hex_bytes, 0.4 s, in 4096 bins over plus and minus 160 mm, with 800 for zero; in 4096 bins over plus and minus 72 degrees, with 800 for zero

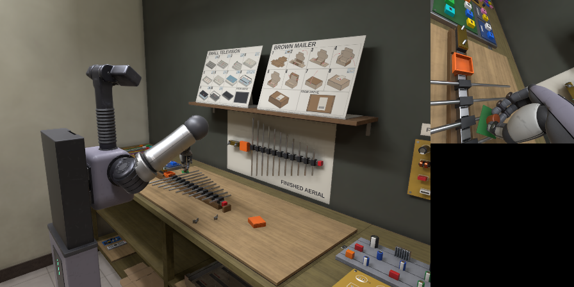R -150 452 1425, 1 100 -1, 21 0 98, 7, tips 13 29 104, 20 50 105, 5 47 105, -8 36 47. Base. Camera 572, 0 22 98, 100 0 0

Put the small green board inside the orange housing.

BF1AFD8A27F37FB651FFF800800800800800800800800800800800800800800800
